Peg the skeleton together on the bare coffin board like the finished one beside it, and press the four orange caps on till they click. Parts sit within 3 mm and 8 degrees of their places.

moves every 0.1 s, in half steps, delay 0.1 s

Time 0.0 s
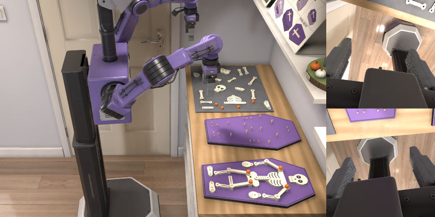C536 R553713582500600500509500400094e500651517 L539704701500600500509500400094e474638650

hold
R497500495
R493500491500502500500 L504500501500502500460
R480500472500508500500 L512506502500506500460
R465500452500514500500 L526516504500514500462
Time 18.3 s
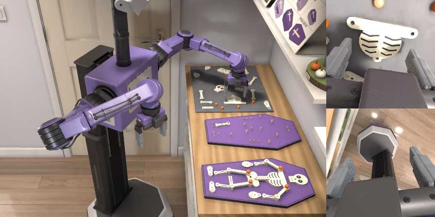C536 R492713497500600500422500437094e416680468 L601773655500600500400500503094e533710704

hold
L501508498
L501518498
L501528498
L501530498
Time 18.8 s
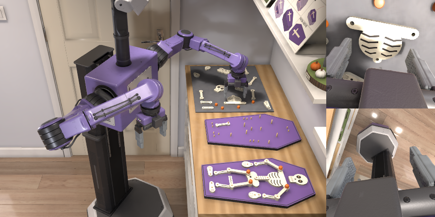C536 R492713497500600500422500437094e416680468 L601774655500600500400500503094e533709704

L500526500
L500520500
L500512500
L500506500500500500460
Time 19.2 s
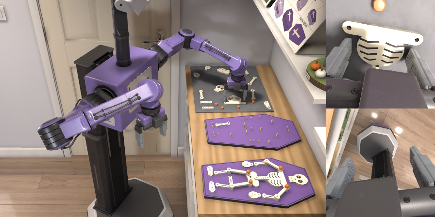C536 R492713497500600500422500437094e416680468 L601779655500600500400500503094e534707703

L500502500500500500460
L500500500500500500460
L500500500500500500490
L500500500500500500490
L500494500500500500490
L501482498
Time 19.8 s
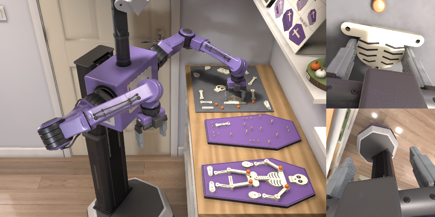C536 R492713497500600500422500437094e416680468 L601780655500600500400500503078e535707703

L504458489500494500500
L510438478500486500500
L522434453500466500500
L536444426500448500500
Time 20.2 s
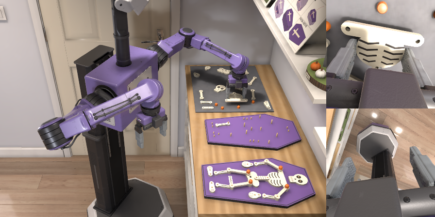C536 R492713497500600500422500437094e416680468 L603772653500600500400500498078e535706703

L548466398500430500500
L558484377500418500500
L562496365498410499500
L565500360498406499500e576452351
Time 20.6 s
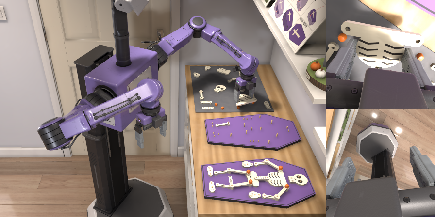C536 R492713497500600500422500437094e416680468 L611766635499600501410500456078e548685688

L563500359499406497500
L563500359499406497500
L561502363499408497500
L562504367499410497500
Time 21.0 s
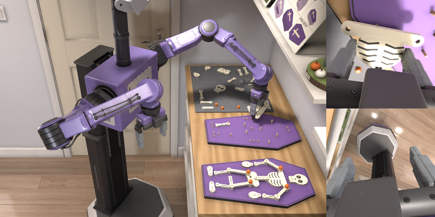C536 R492713497500600500422500437094e416680468 L622766611499600501449501414078e560678661

L553510385499422497500
L543516407499436497500
L527516439496458499500
L517512466498476499500
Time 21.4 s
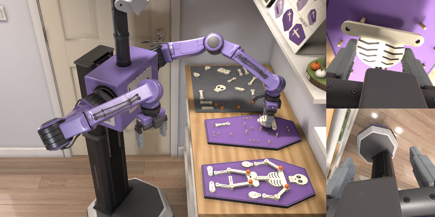C536 R492713497500600500422500437094e416680468 L631769590499600501494501400078e565686633

L509508488498490499500
L503506497501496498490
L500506500500498500460
L500502500500500500460
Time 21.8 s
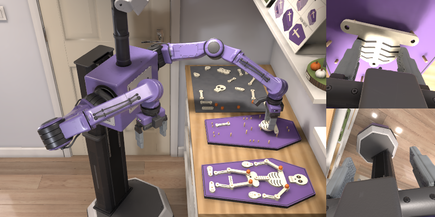C536 R492713497500600500422500437094e416680468 L632770588500600500499500400047e565688631

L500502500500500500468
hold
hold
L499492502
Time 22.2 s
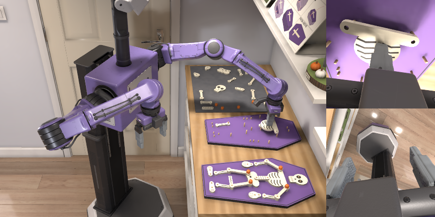C536 R492713497500600500422500437094e416680468 L632770588500600500499500400000e565688630

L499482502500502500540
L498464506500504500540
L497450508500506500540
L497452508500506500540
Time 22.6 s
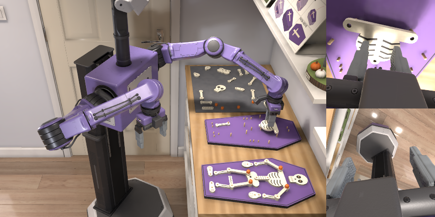C536 R492713497500600500422500437094e416680468 L632766589500600500498500400049e565686631

L498466506500504500540
L499484504500502500516
hold
hold
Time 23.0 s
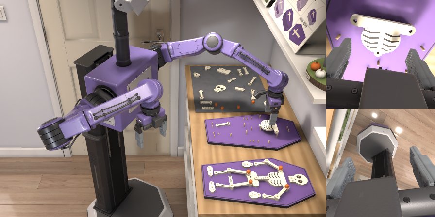C536 R492713497500600500422500437094e416680468 L632761590500600500495500400094e564682633

hold
L500506500499500497500
L499512497498500493500
L501520498499500491500
L501526498500500489500
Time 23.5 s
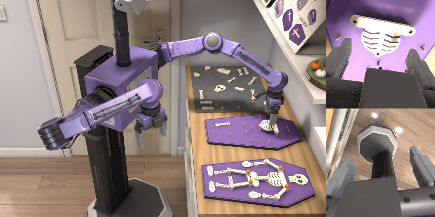C536 R492713497500600500422500437094e416680468 L632762590502600500495500400094e564682634

L500530500501500492500
L500532500500500494500
L500532500
L500532500
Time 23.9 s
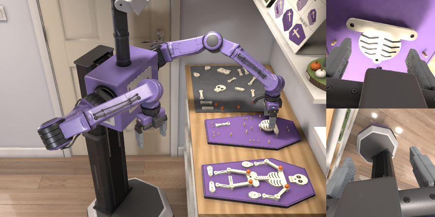C536 R492713497500600500422500437094e416680468 L632767590507600500495500400094e564682634

L500526500
L500520500
L500512500
L499508502
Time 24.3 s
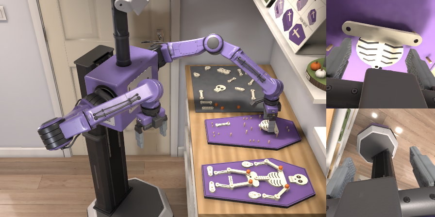C536 R492713497500600500422500437094e416680468 L632771589507600500495500400094e564683633

hold
hold
hold
L500500500500500500460
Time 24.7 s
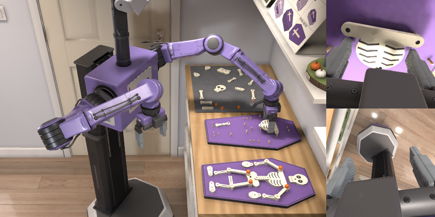C536 R492713497500600500422500437094e416680468 L632772590507600500495500400094e564684633

L498500499500500500460
L498500499500500500460
L500500500500500500490
L500496500500500500490
L500488500500500500490
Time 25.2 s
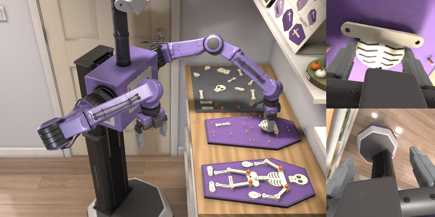C536 R492713497500600500422500437094e416680468 L632772590507600500495500400078e564684633

L500474500
L500456500
L500454500
L501468498499500502500
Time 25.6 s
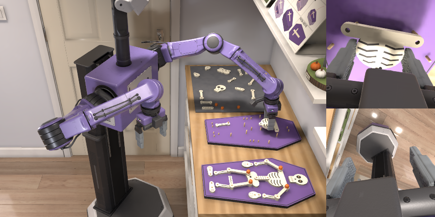C536 R492713497500600500422500437094e416680468 L632769590507600500495500400078e564682634

L501494496500498506500
L502518494500496511500
L502530494500494511500
L501526496501494509500
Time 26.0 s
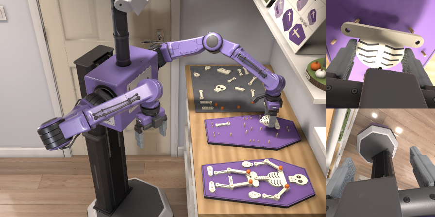C536 R492713497500600500422500437094e416680468 L632767589503600500497500400078e564684632

L501516496
L499508497
L500506500
hold
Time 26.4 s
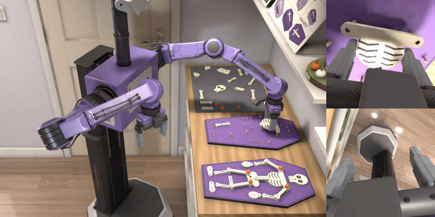C536 R492713497500600500422500437094e416680468 L632770588500600500499500400078e564687630

hold
hold
hold
L498502499
L498506499
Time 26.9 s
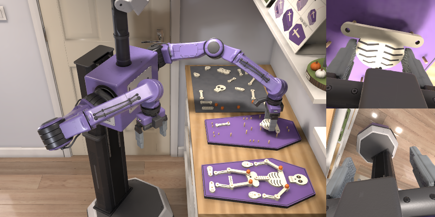C536 R492713497500600500422500437094e416680468 L632770588501600500499500400078e565687630

L500514500
L500520500
L500526500
L500526500
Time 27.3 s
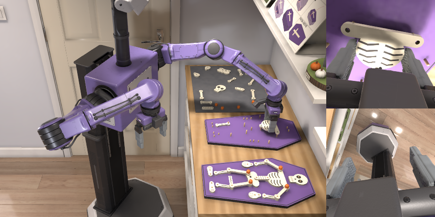C536 R492713497500600500422500437094e416680468 L632773588500600500499500400078e565688630

L500526500e504520500
L500524500e506522500
L500518500
hold
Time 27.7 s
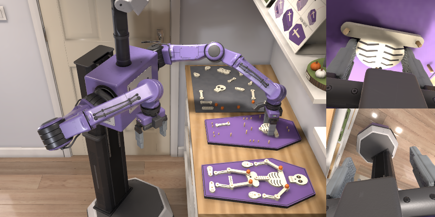C536 R492713497500600500422500437094e416680468 L632777588500600500499500400078e565691629

hold
hold
L500502500500500500510
L500502500500500500509
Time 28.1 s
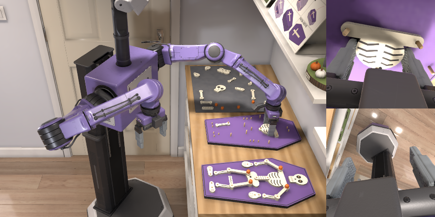C536 R492713497500600500422500437094e416680468 L632778588500600500499500400083e565692629

L500500500
hold
L500494500
L500488500
L499472502
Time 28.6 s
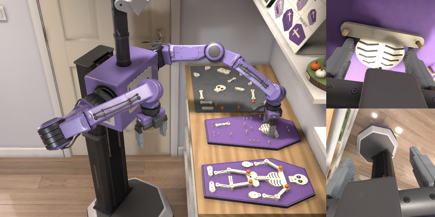C536 R492713497500600500422500437094e416680468 L632778588500600500499500400087e565692629

L499450504
L496440518500502500474
L489446541500506500500
L482464577499508502500
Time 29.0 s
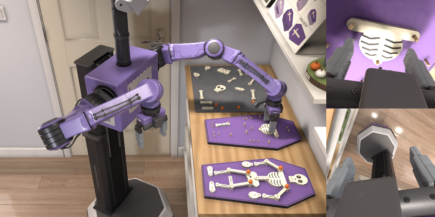C536 R492713497500600500422500437094e416680468 L632770590501600500498500400066e564685634

L476482612499512502500
L470494640499516502500e480456623
L463500657502518501500e471466636
L461500665502520501500
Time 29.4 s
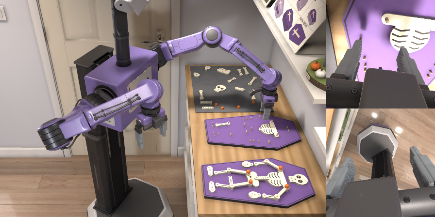C536 R492713497500600500422500437094e416680468 L628766606500600499492500400061e563678647

L460500666502520501500
L460500666502520501500
L460502666502518501500e436520632
L461502669502518501500
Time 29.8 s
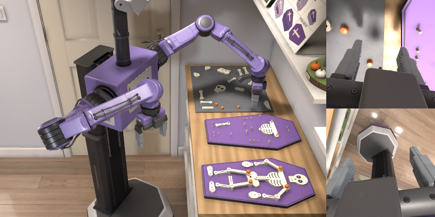C536 R492713497500600500422500437094e416680468 L621766635501600500480500402061e555675672

L461502669501520503500
L460502666501520503500e425534594
L460504660501520503500e442472541
L460504660501520503500e463420491
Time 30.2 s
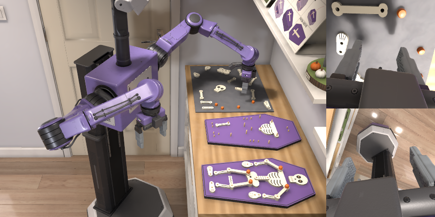C536 R492713497500600500422500437094e416680468 L614766668501600499467499406061e539681696

L462498667504518501500e479404465
L462494672504518500500e486432469
L464494672503518499500e489464483
L462500672503520499500e497490497
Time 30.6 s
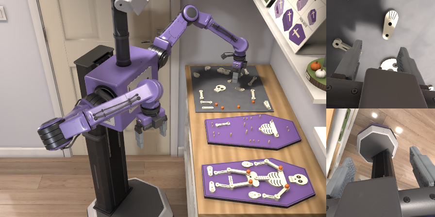C536 R492714496500600500422500437094e416680468 L608767692500600499458499409061e536669692

L463506665502520501500e505510504
L466516651502518501500e512526507
L470528628502516501500e518540509
L477532596502512501500e518542509
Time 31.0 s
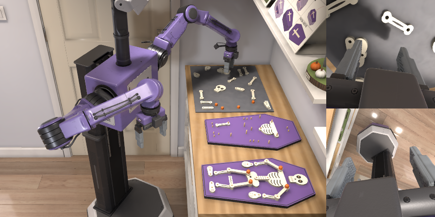C536 R492713497500600500422500437094e416680468 L601768722500600499448499415061e536670692

L485526558502508501500e515532506
L493516530e508518501
Le504506500
L499502502
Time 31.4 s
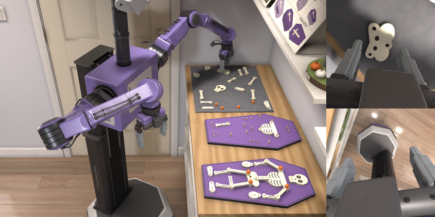C536 R492713497500600500422500437094e416680468 L598773735500600500443499418061e539676693

hold
hold
hold
L501510498
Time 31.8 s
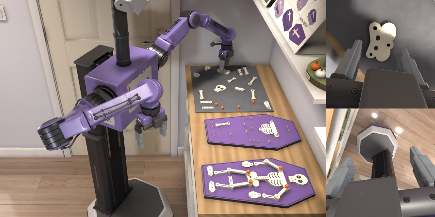C536 R492713497500600500422500437094e416680468 L598773735500600500443500418061e539676693

L499518497e508508496
L499528497e514512492
L499532497e519512488
L501528498e517512489
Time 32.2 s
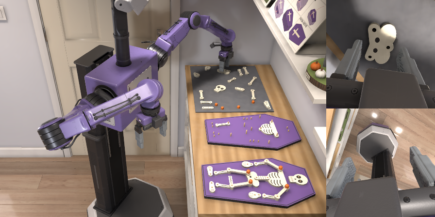C536 R492713497500600500422500437094e416680468 L598775735500600500443500418061e540677693

L501522498e514510492
L500512500e508508496
L500506500501500498460
L500502500501500498460
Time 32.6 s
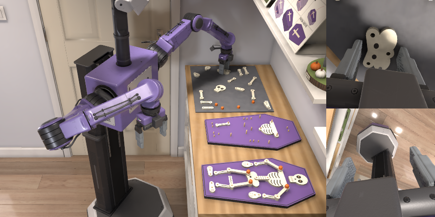C536 R492713497500600500422500437094e416680468 L598780735500600500443500418061e543679691

L500500500500500500460
L500500500500500500490
L500500500500500500490
L500492500500500500490
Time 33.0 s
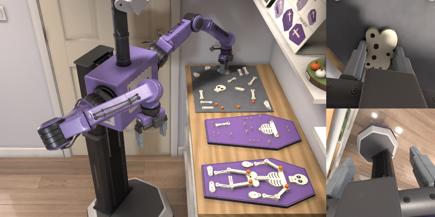C536 R492713497500600500422500437094e416680468 L598780735500600500443500418046e543679691

L499482497
L500458489500496500500
L501438475500490500500e501448468
L506432444500478500500e508432443
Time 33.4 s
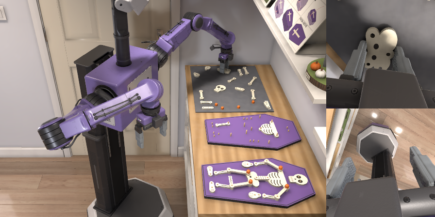C536 R492713497500600500422500437094e416680468 L598776734500600500444500417046e542674689

L505442412500464500500e514426426
L508464379499450502500
L510484359497440501500
L510496346497436501500
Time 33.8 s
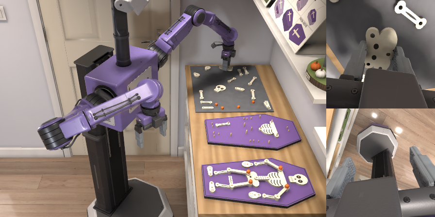C536 R492713497500600500422500437094e416680468 L599767721501600501460501408046e544664679

L511500342498434499500
L509500341498432499500
L510502340498432499500
L510502340497432501500
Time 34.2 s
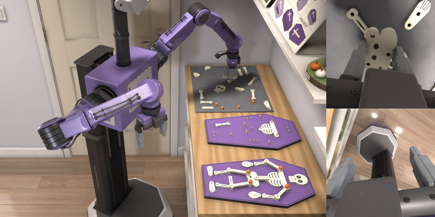C536 R492713497500600500422500437094e416680468 L601766694501600501499501400046e547656660

L512502340497434501500
L511500342497432501500
L511500342498434499500
L510500340498432499500
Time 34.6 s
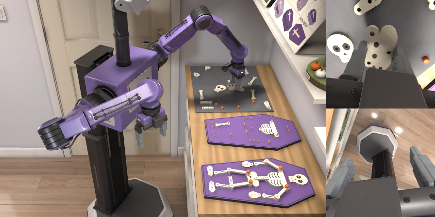C536 R492713497500600500422500437094e416680468 L603767666500600501540500408045e548654640

L510500340498434499500
L512500340498434499500
L511500342498434499500
L511500342498432499500
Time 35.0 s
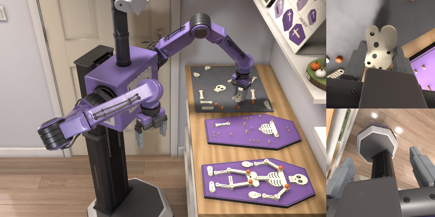C536 R492713497500600500422500437094e416680468 L605766635500600501577500436045e544657615

L509500341497432501500
L511502344497434501500e481526442
L510504350498436499500e493520468
L509510371498444499500e504518484
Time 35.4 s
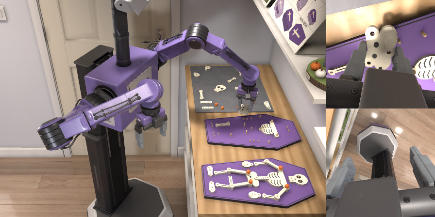C536 R492713497500600500422500437094e416680468 L607767611500600500594500467045e540661605

L508514396498454499500e507522486
L506514432498470499500e508520490
L504512461498484499500e508512496
L502508484e507504505
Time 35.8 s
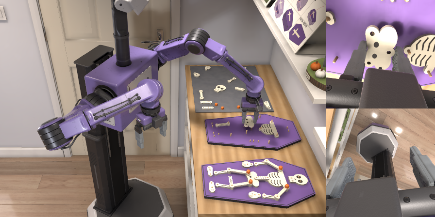C536 R492713497500600500422500437094e416680468 L608769591500600500600500496045e541665601

L501506496500498500500e507500509
hold
hold
hold
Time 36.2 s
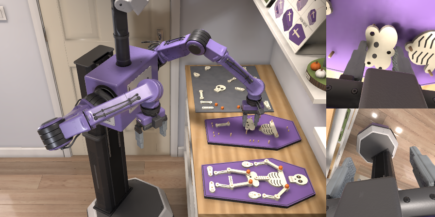C536 R492713497500600500422500437094e416680468 L608770589500600500600500499045e542665602

hold
L498502499500502500500
L499508497500504500500
L497516497
L499522497
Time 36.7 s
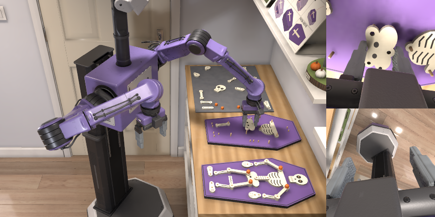C536 R492713497500600500422500437094e416680468 L608771588500600500600500498045e542665602

L500524500
L500526500
L500526500
L500526500
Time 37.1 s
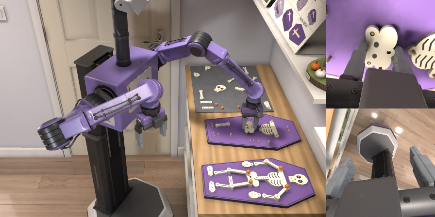C536 R492713497500600500422500437094e416680468 L608775588500600500600500497045e544668602

L500518500
hold
hold
L500502500500500500510
